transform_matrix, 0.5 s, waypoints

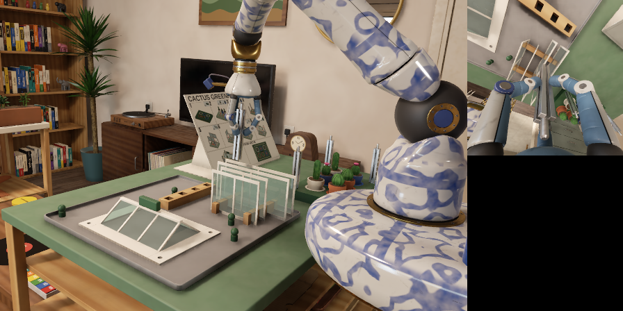R 526 -118 213, 2 0 -100, 0 -100 0, 16, tips 0 -16 145, 15 7 145, -14 7 146. Base. Camera -59 727 410, 56 -79 -25, -80 -59 6
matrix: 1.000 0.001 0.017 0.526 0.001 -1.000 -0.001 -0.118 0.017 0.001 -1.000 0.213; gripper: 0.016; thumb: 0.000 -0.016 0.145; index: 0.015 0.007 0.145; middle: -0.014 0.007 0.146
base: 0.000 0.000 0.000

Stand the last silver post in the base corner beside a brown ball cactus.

matrix: 1.000 0.010 0.004 0.364 0.010 -1.000 -0.004 -0.233 0.004 0.004 -1.000 0.193; gripper: 0.001; thumb: 0.000 -0.008 0.141; index: 0.001 0.001 0.138; middle: 0.001 0.000 0.137
